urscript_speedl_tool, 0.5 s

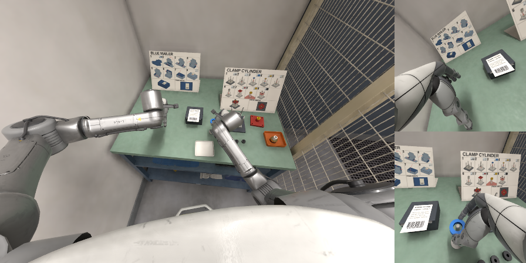R 108 625 527, -44 87 23, 51 3 86, 25, tips 14 21 134, 17 76 136, 7 48 68, -11 46 61. L -173 547 494, 0 100 0, 16 0 -99, 104, tips 9 10 133, 25 -112 135, 6 -113 135, -11 -113 131. Base. Camera 755, 0 82 58, 100 0 0

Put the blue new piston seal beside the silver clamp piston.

speedl(in_tool([-0.072, 0.006, 0.124, 0.00, 0.00, 0.00]), a=5) # right
rq_move(231) # right
set_thumb([0.000, 0.000, 0.000]) # right
set_index([0.000, 0.000, 0.000]) # right
set_middle([0.000, 0.000, 0.000]) # right
set_ring([0.000, 0.000, 0.000]) # right
speedl(in_tool([0.001, 0.000, 0.000, 0.00, 0.00, 0.00]), a=5) # left
rq_move(0) # left
set_thumb([0.000, 0.000, 0.000]) # left
set_index([0.000, 0.000, 0.000]) # left
set_middle([0.000, 0.000, 0.000]) # left
set_ring([0.000, 0.000, 0.000]) # left
set_base([0.000, 0.000, 0.000])
